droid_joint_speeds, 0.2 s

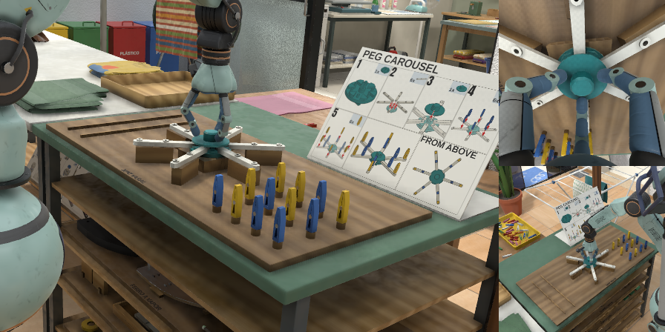R joints -15 32 97 -2 44 51, 493 138 927, 1 1 -100, 82 -58 0, 47, tips 0 -31 146, 28 16 146, -27 16 146. Torso joints 285. Base. Camera -295 -907 1302, 62 71 -32, 77 -63 8

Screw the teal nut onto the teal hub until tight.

[0.01, 0.03, -0.04, 0.03, 0.05, -2.11, 0.66, 0.000, 0.000, 0.000, 0.000, 0.000, 0.000, 0.000, 0.000, 0.000, 0.000, 0.000, 0.000, 0.00]
